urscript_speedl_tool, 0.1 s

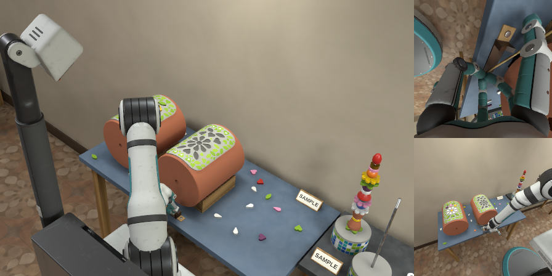R -94 1277 1205, 32 93 16, 92 -35 16, 2, tips 0 -7 132, 97 -32 141, 6 7 134, -6 8 133, -97 -32 141. Base. Camera 1298, 3 61 79, 100 -4 0

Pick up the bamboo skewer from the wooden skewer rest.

speedl(in_tool([-0.037, 0.029, -0.021, -0.07, 0.11, -0.33]), a=5)
rq_move(254)
set_thumb([0.000, 0.000, 0.000])
set_index([0.000, 0.000, 0.000])
set_middle([0.000, 0.000, 0.000])
set_ring([0.000, 0.000, 0.000])
set_little([0.000, 0.000, 0.000])
set_base([0.000, 0.000, 0.00])
